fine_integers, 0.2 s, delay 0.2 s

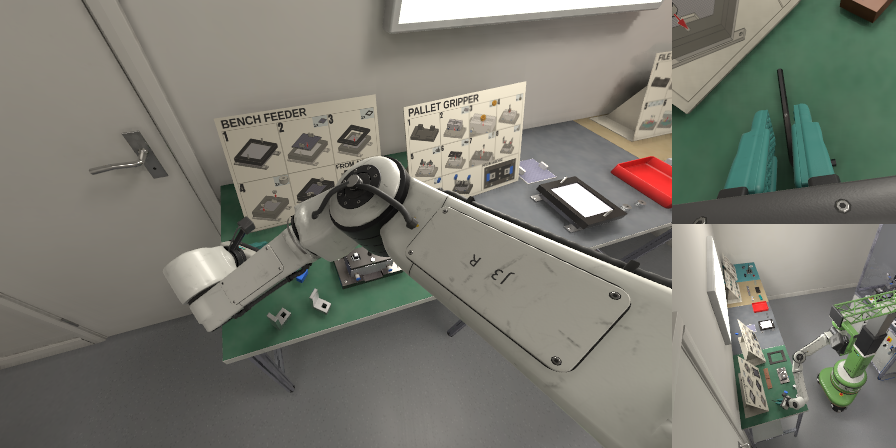R 916 198 27, 52 -53 -67, -71 -70 0, 18. Base. Head -22 50. Camera 514 167 569, 59 -23 -77, -37 -93 0
91589,19823,2740,24116,-10091,10744,1778,0,0,0,-3772,8812

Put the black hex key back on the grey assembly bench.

92578,18753,3029,27066,-11340,5529,1778,-3,0,2,-3791,8792
